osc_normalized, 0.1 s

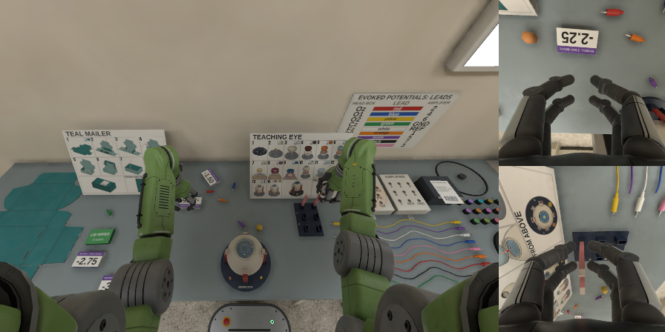R 524 -300 113, 0 13 -99, -100 -1 0, 16, tips 19 -16 147, 18 16 146, -18 16 147, -18 -16 147. L 477 248 125, 0 1 -100, 2 -100 -1, 23, tips 18 20 147, 18 -19 147, -18 -19 147, -18 20 146. Base. Head 0 50. Camera 110 0 790, 64 0 -77, 0 -100 0

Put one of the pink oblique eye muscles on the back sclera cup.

[0.000, 0.000, 0.000, 0.000, 0.000, 0.000, 0.87, 0.000, 0.000, 0.000, 0.000, 0.000, 0.000, 0.000, 0.000, 0.000, 0.000, 0.000, 0.000, 0.000, 0.000, 0.000, 0.000, 0.000, 0.000, 0.64, 0.000, 0.000, 0.000, 0.000, 0.000, 0.000, 0.000, 0.000, 0.000, 0.000, 0.000, 0.000, 0.000, 0.000, 0.000, 0.000, 0.000]
